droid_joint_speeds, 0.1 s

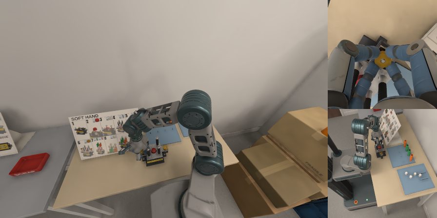R joints 29 -92 16 114 0 50 71, 363 230 107, 0 0 -100, 99 -15 0, 22, tips 0 -19 156, 20 0 156, 0 22 156, -21 0 156. Torso joints 589. Base. Camera 22 149 749, 74 -13 -67, -17 -99 0

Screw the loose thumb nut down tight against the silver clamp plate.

[0.00, 0.00, 0.00, 0.00, 0.00, 0.00, 0.00, 0.95, 0.000, -0.105, 0.055, 0.160, 0.000, 0.100, 0.000, 0.165, 0.100, -0.160, 0.000, 0.100, 0.000, 0.000, 0.000, 0.00]
